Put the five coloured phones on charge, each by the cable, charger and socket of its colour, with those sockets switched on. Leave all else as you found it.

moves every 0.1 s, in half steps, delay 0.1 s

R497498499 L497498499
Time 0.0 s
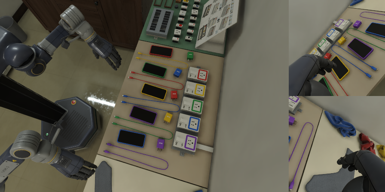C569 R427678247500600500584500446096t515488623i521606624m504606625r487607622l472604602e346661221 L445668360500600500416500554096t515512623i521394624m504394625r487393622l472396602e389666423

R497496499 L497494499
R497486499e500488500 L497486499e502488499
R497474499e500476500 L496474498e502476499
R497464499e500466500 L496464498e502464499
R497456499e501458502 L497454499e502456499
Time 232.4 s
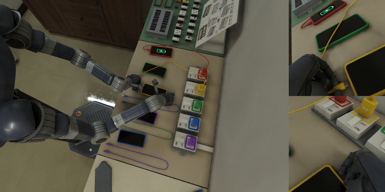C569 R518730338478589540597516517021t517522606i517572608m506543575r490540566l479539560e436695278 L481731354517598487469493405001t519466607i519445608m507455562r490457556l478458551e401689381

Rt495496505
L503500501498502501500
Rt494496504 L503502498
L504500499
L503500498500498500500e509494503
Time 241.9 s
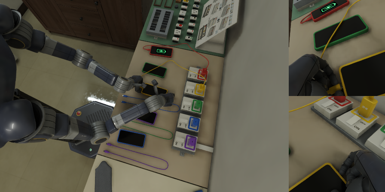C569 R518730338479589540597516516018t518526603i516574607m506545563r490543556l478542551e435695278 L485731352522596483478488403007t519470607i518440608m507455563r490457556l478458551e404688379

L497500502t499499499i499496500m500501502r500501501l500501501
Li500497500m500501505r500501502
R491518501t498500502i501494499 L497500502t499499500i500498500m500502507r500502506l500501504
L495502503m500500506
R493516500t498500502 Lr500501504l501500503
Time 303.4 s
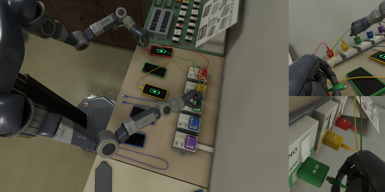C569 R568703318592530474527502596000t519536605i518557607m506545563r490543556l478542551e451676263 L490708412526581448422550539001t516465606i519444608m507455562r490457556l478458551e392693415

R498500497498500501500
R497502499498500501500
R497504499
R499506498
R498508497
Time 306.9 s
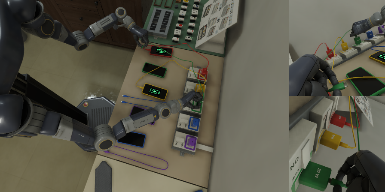C569 R568705318592530475530489595000t516537605i519556606m506545563r490543556l478542551e446682270 L490708412526581448422550539001t516465606i519443608m507455562r490457556l478458551e392693415

R496516491499504496500
R497516492498502501500
R499516491499500506500
hold
hold
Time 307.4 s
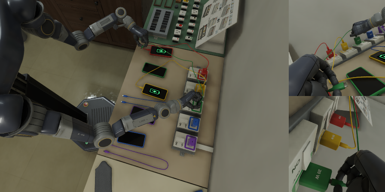C569 R568705318592529475530488595000t515537605i519557606m506545563r490543556l478542551e444684273 L490708412527581448422550539001t516465606i519443608m507455562r490457556l478458551e392693415

hold
R498516490503500501500
R496516488506500498500t508521486i505481487
R496518488507500500500
R498518490505498504500
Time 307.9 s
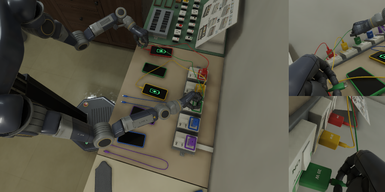C569 R568705318593529476529484594000t516537605i519557606m506545563r490543556l478542551e444684273 L490708412526581448422550539001t516465606i519443608m507455562r490457556l478458551e392693415

R498518490504500502500
R496520491502502499500
R495520493499504496500
R495520493499504496500
R495520493498502501500
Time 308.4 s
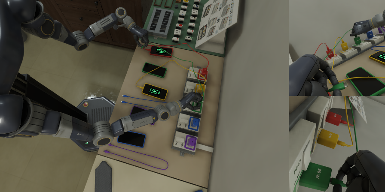C569 R568705317593527477529481594000t517537604i519557606m506545563r490543556l478542551e443685275 L490708412526581448422550539001t516465606i519443608m507455562r490457556l478458551e392693415

R497520492499500506500
R497520492
hold
hold
R495520493492500503500
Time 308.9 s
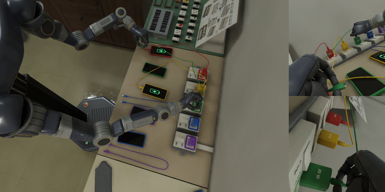C569 R568705317593528477529481594000t517537604i519557606m506545563r490543556l478542551e443685275 L490708412526581448422550539001t516465606i519443608m507455562r490457556l478458551e392693415

R497520495488500501500
R497520495487500499500
R497522495488500501500
R497522492492500503500
R497522492496500505500
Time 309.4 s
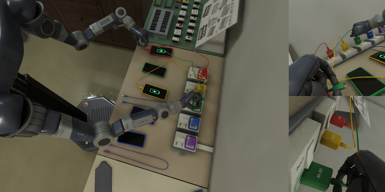C569 R568705318594525476527488595000t517537604i519557606m506545563r490543556l478542551e443684274 L490708412527581448422550539001t516465606i519443608m507455562r490457556l478458551e392693415

R497522492
R497524492498502501500
R497522492501504497500
R494524492502504496500t507520488
R494524492500502500500 L502500499
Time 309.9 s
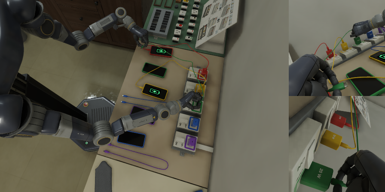C569 R568706318594523476528487595000t516537604i519557606m506545563r490543556l478542551e442685277 L490708412527581448422550539001t516465606i519443608m507455562r490457556l478458551e392693415

R496524491496500505500
Rt504520487i504480486
hold
hold
R496520491499502503500
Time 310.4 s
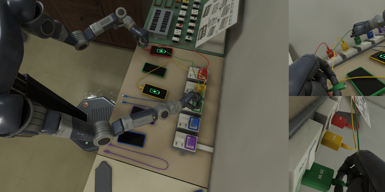C569 R568706318594524476527488595000t514538604i519557606m506545563r490543556l478542551e443685275 L490708412526581448422550539001t516465606i519443608m507455562r490457556l478458551e392692415

hold
hold
R498514490499502503500
R498510490503500505500
R496506488506500505500 Lt501489493
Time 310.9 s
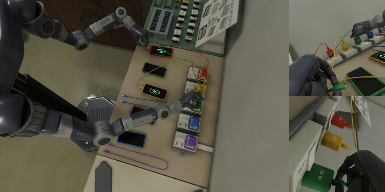C569 R568706318594526476528488595000t513538604i519557606m506545563r490543556l478542551e443685275 L490708412526581448422550539001t516465606i519443608m507455562r490457556l478458551e392693415

R496500488507500503500t506515492i502484490
R496498491507500503500t502505497i501494497
R496498491t499499500i499500500
R497498492501502502500t499498500i500501500
Rt499497500i500502499
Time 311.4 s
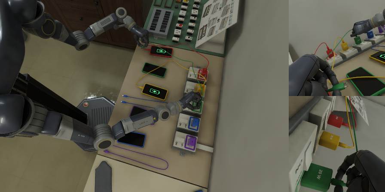C569 R568706317593530478528483595000t514537604i519559608m506545563r490543556l478542551e444684271 L491708412526581448422550539001t516465606i519444608m507455562r490457556l478458551e392693415

R498496497t499496500i500502499
R499492498498498504500
R499486503493498507500t500499500
R499482506491498511500
R499482506489496515500e557422446
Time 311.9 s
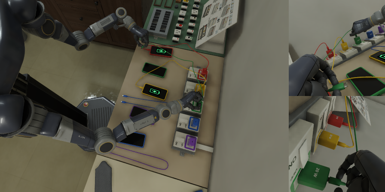C569 R568704318592533477528488595005t513533604i519562607m506545563r490543556l478542551e446681267 L491708412526581448422550539001t516465606i519444608m507455562r490457556l478458551e392693415

R498484501487498516500t504502502i499497501m500498512r500497510l501497509e559410452
R497490499489500512500t504503502i499496501e545426474
R497492502493498507500t504503502i500496501
R498494501496498505500t502503501i500501500
R497498499t501502500
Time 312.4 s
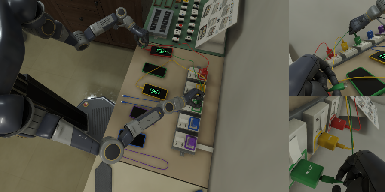C569 R568701318588540475527500596000t517536607i518559608m507543574r490540566l479538559e458663256 L491708412526581448422550539001t516465606i519444608m507455562r490457556l478458551e392693415

Rt500502500
Rt500502500
Rt500502500
Rt500503500
Rt500503500
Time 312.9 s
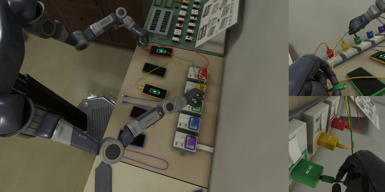C569 R568701318588541475527500596000t518539607i518561608m507543574r490540566l479539560e459661256 L491708412526581448422550539001t516465606i519444608m507455562r490457556l478458551e392693415

Rt500503500
Rt500503500
Rt500503500
Rt500503500
Rt501503497i501496498
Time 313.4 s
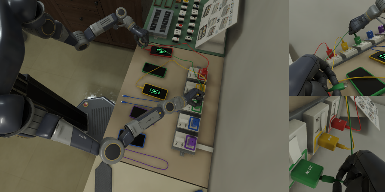C569 R568701318588541475527500596000t518543607i518561608m507543574r490540566l479539560e459661256 L491708412526581448422550539001t516465606i519444608m507455562r490457556l478458551e392693415

Rt502510493i502488494m500500497r500500498l500501498
Rt502511492i503487493r500500497l501500497
Rt501510494i502489495m500500497
Rt501510494m500500497r500500497l501501497
Rt501511492i500488494m500500497r500500497l501500497
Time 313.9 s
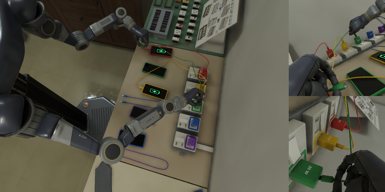C569 R568701319588541475527500596000t518545605i519558607m507543571r490540563l479539557e459661256 L490708412526581448422550539001t516465606i519444608m507455562r490457556l478458551e392693415

R498500497502500499500t501510494i501490495m500500497
R499502496504500499500m500500497r500500497l500500498
R500506493510500500500t502512492i502488494m500500497l500500498
R500510490516500501500t503514490i503486492m500500497r500501497
R501514487518500502500t503516488i503484490m500500497l500501498
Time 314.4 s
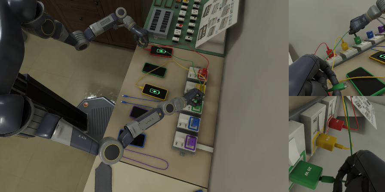C569 R568701318588542478526494596000t518545605i519558607m507543567r490540559l479539553e458662256 L490708412526581448422550539001t516465606i519444608m507455562r490457556l478458551e392693415

R501518484518500502500t504518486i504482489r500501498
R502520482517502503500t504520485i504480488m500501498r500501499
R502524482514502503500t504520484i504479487r500501499l500501499
R503526483511502502500m500501499r500501499
R503526483t504518485m500501499r499501499
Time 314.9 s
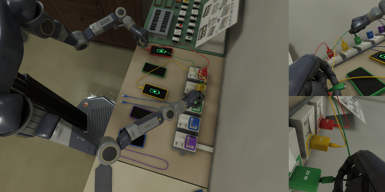C569 R568702318588546487526478594000t518548604i519557605m507544563r490541557l478541551e455667256 L490708412527581448422550539001t516465606i519444608m507455562r490457556l478458551e392692415

Rr499501499l500501500
hold
Rr500501500
hold
hold
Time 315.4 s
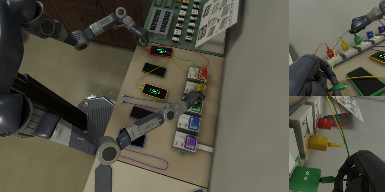C569 R568702318588546487526476594000t518548604i519557605m507545563r490543556l478542551e455667256 L490708412527581448422550539001t516465606i519444608m507455562r490457556l478458551e392692415

hold
R500526483504502502500
R501528480510502500500
R500528478516502501500
R500528483520502501500
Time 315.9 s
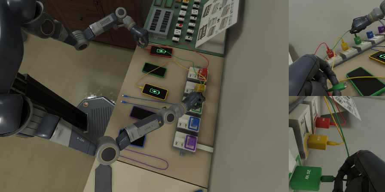C569 R568703316588547490526470592000t518548604i519557605m507545563r490543556l478542551e454669256 L490708412527581448422550539001t516465606i519444608m507455562r490457556l478458551e392693415

R500526486519502499500
R499524484512502499500
R500524486506502501500
hold
hold
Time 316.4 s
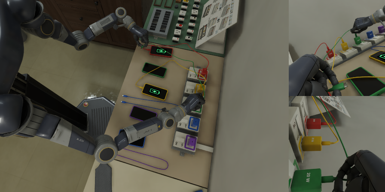C569 R568703316588547497526457587000t518548604i519557605m507545563r490543556l478542551e451673258 L490708412527581448422550539001t516465606i519444608m507455562r490457556l478458551e392693415

R501518487
R500512490i504480489
R499506491t502509492i502488494m500499503r500499502l500499501
R497498492t500491500i500502500m500498507r500497504l501499502
R498496494t498478501i498514502m500499507r500498506l501498507
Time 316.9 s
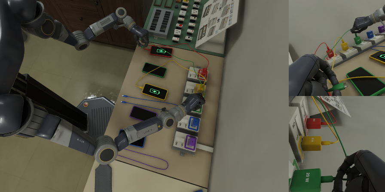C569 R568702316588548497526458587000t519547604i521557605m507544564r490542557l478541552e451673257 L491708412526581448422550539001t516465606i519444608m507455562r490457556l478458551e392693415

R498498497t497474502i496516503m500500507
Rt498480503i496516502m500500508r500500503l500499505
R498492501t499491501i497508501m500500505r500500502
Rt500498500m500500502r500500502
R499494506i498503500r500500502l501500501
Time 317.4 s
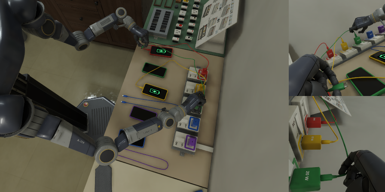C569 R568702315587548496527459587022t517521607i516574608m507543575r490540563l478539558e450673256 L491708412526581448422550539001t516465606i519444608m507455562r490457556l478458551e392693415

Rr500500502
Ri499502500
R498496501i499501500r500500501
hold
Ri499500500
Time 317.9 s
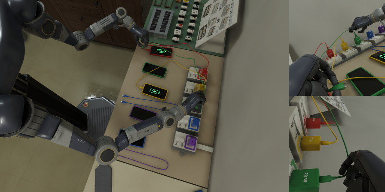C569 R568702316588548496527459587022t517521606i516574608m507544575r490540566l479539559e451673257 L491708412526581448422550539001t516465606i519444608m507455562r490457556l478458551e392693415

Ri499500500
Ri499500500
Ri499500500
R496498501i499500500 L497500499500498500500
R490494500i499500500 L495502496500492500500
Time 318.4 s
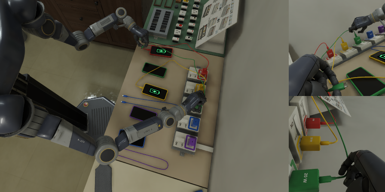C569 R568702316588548496527459587021t517522606i517573608m507544575r490540566l479539559e451673257 L490708412527582449422550538001t516465606i519444608m507455562r490457556l478458551e392693415

R483490500i499500500 L494504492502484503500
R471484501i499500500 L491510484505472507500
R461480507501500504500 L488514479505458511500
R453484520501504516500 L486514476505448514500
R450492537502506528500i500499500 L486514473505444514500t502487493
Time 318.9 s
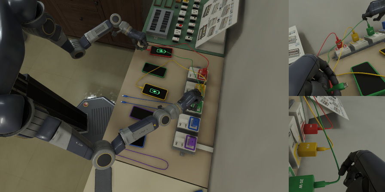C569 R561698318586551496528459587021t517522606i517572608m507544575r490540566l479539559e448674252 L489711409533585459411543517001t516465606i519444608m507455562r490457556l478458551e385698404

R449502557504508541500 L485514471505444514500t503485491i503513492
R450508569505512553500 L485514471504444517500t503483489i503516490
R449510574507512556500 L486514473500442517500t503481488i504518489
R449510577510512556500 L486512473497442517500t503479486i504519487
R450510576511512558500i500501500 L486512473497444517500t504477484i505521486
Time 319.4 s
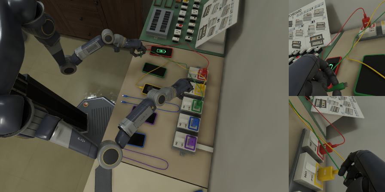C569 R545702337551586493554475580021t517522606i517571608m507544575r490540566l479539559e460658256 L485715401536591482411527462000t516465606i519444607m507455562r490457556l478458551e374701376

R450508576514512559500 L486514476497442517500
R450508576517512556500 L488518479494442516500
R450510576520512554500 L490520482493442515500i505521485
R449514574522512553500 L491522487492440513500e545502583
R450516571522512553500 L492526491488440511500e564496596
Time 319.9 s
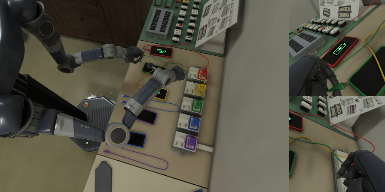C569 R531705356504600504570494571021t517522606i517572608m507544575r490540566l479539559e465654270 L482720395530595493437514424000t516464606i519444608m507455562r490457556l478458551e374701380

R451520570524512552500 L492528496488444511500
R453524569527512549500 L494526492488450508500
R456528560526510545500 L497524492492462506500
R461526549522510538500 L495522493493476505500t503479485i504519487
R471518535515508526500 L495514496495488503500t503483488i503516490m500500499r500499499l500500499
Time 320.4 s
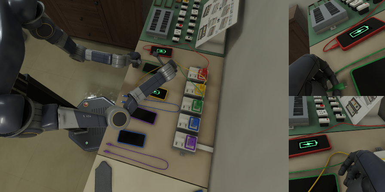C569 R517712376460587528575514564021t517522606i517572608m507544575r490540566l479539559e464658287 L481727393525597496476503403000t516464606i519444608m507455562r490457556l478458551e390699398

R482510520510504515500 L497508499498496501500t502487492i502512494m500499498r500499498l500499499
R493504507 Lt502489493i502510495m500500499r500499499l500500499
L499502498
Li499509495m500501501r500500501l501501501
hold
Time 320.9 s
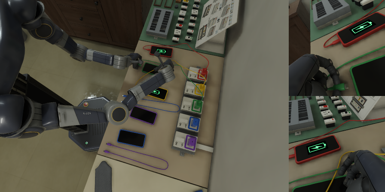C569 R514714381453581535576517563021t517522606i517572608m507544575r490540566l479539559e462660293 L481729393524597496480501402000t516465606i522444608m507455561r490456555l478458550e392699398

hold
hold
R501504494499510498500 L499500498499496503500
R506514491495520496500 L499504498499492506500
R513526486489532495500e501504477 L501506497499488506500
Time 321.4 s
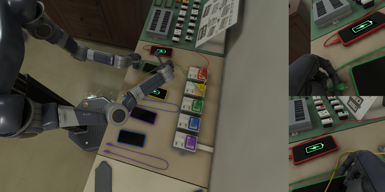C569 R515715380455582536579517559021t517522606i517572608m507544575r490540566l479539559e462660292 L481730393523597496482500402000t516465606i521444608m507455562r490456556l478458551e393698398

R517532483487544495500 L502508496498484508500
R517534483487546495500 L505504497499488506500
R515536487487544495500 L504502495499494503500
R509534492491534494500
R499532498495520496500
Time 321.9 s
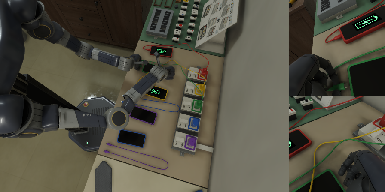C569 R520724376474588539596518522021t517522606i517572608m507544575r490540566l479539559e462662287 L482732392518598497491499400000t516465606i521444608m507455562r490456556l478458551e400696400

R494526499
R493518500 Lt504489493m500500501
R493514497
R494514495
R495516493
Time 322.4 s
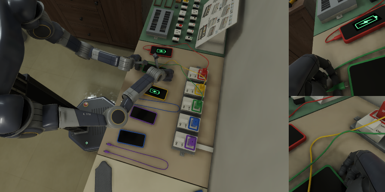C569 R520730377478589540597517517021t518522605i517572608m507544575r490540566l479539559e460664289 L482731392519598497491499400000t517465606i521444608m507455563r490456556l478458551e400696400

R497518495t498499502
hold
Rt496499503
hold
Rt495499504
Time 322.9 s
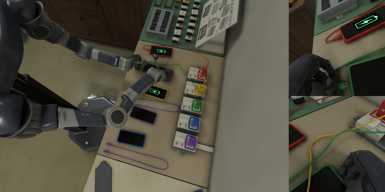C569 R520730376478589540597517517020t519522605i517572608m507544575r490540566l479539559e460664289 L482731392519598497491499400001t518465606i521444608m507455563r490456556l478458551e401696400

hold
Rt494499504
hold
Rt494499504
hold
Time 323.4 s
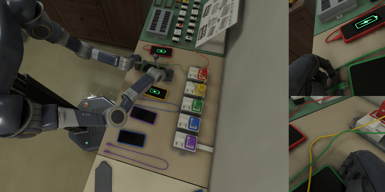C569 R520730376478589540597517517021t518522605i517572608m507544575r490540566l479539559e460664289 L482731392519598497491499400001t518465606i521444608m507455563r490456556l478458551e401696400

Rt494499504
L501500502t502489494i500510494
hold
hold
Rt494498504
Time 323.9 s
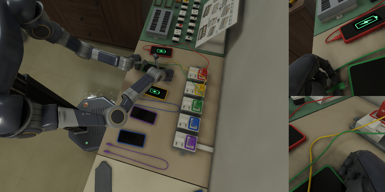C569 R520730377478589540597517517021t517522606i517572608m507544575r490540566l479539559e460664289 L482731392519598497491499400001t518465606i520444608m507455563r490456556l478458551e401696400

L500500500
hold
L500502500500502500500
Rt493499504 L498502501500508500500
L498500501501514497500
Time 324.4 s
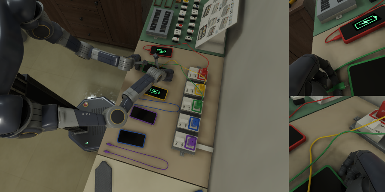C569 R520730377478589540597517517021t517522606i517572608m507544575r490540566l479539559e460664289 L482732392519598497488499401001t518465606i520444608m507455563r490456556l478458551e400696400

Rt493499503 L498502501499520496500
L500502500499518496500
L502502499501512497500t502488493i501511493
L503502498t502485492i502513492
L502502499500502500500t502489494i501510494
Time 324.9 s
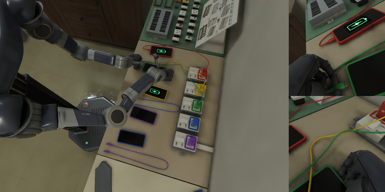C569 R520730377478589540597517517021t516522606i517572608m507544575r490540566l479539559e460664289 L482732392521598495476500403000t518465605i520444608m507455563r490456556l478458551e394698399

hold
L500500500t502488493i502511494
Rt494498502 Lt501485492i501513492
Lt501489495i500510495
hold
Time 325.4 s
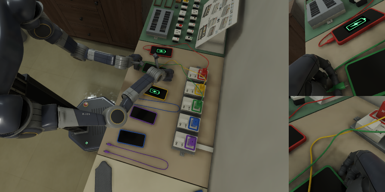C569 R520730377478589540597517517021t516522606i517572608m507544575r490540566l479539559e460664289 L482732392521598494475500403000t518465606i520444607m507455563r490456556l478458551e394698399

hold
Lt502489494
hold
Rt495499503
hold
